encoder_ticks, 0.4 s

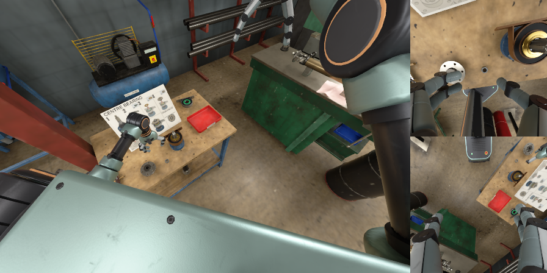R joints 112 -19 5 8 -116 -69, 622 -29 674, 0 0 -100, 0 100 0, 126, tips 0 -75 146, 12 74 147, -12 74 147. L joints -1 30 99 31 -97 132, 416 391 158, 0 0 -100, 61 -79 0, 59, tips 0 40 140, 12 -36 136, -12 -36 136. Torso joints 929. Base. Camera 122 19 857, 53 13 -84, 24 -97 0
3325,1832,2102,2136,732,1264,126,0,-75,146,12,74,147,-12,74,147,2041,2394,3173,2398,944,3552,59,0,40,140,12,-36,136,-12,-36,136,929,0,0,2048

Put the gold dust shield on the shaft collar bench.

3324,1831,2103,2137,731,1264,126,0,-75,146,12,74,147,-12,74,147,2203,2287,3106,2288,838,3651,52,0,33,137,12,-32,135,-12,-33,135,929,0,0,2048
